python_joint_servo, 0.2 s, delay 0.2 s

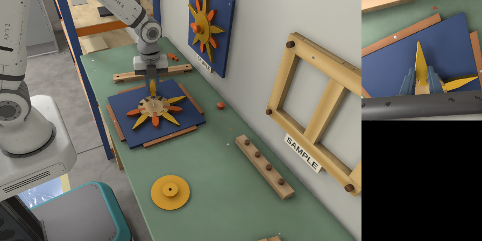R joints 2 19 121 0 40 -69, 496 -17 48, -1 0 -100, 92 -39 0, 21. Torso joints 449. Camera 192 -730 639, 36 61 -70, 86 -51 0
arm.servo_j([0.039, 0.339, 2.109, -0.005, 0.696, -1.204])
arm.gripper.move(0.021)
torso.move(0.449)

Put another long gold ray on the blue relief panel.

arm.servo_j([0.038, 0.345, 2.117, -0.006, 0.683, -1.202])
arm.gripper.move(0.000)
